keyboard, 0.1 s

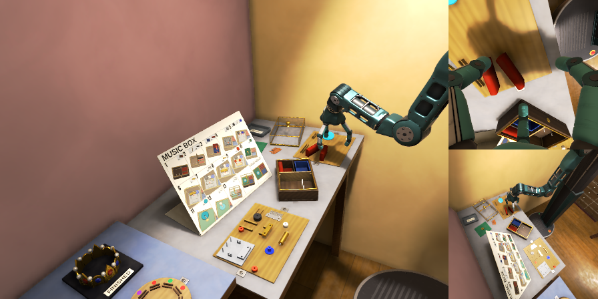R 390 654 1171, 1 100 0, 5 0 -100, 107, tips 0 -62 153, 54 31 152, -53 31 152. Base. Camera 734, -5 48 87, 99 10 0

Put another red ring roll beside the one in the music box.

> f3
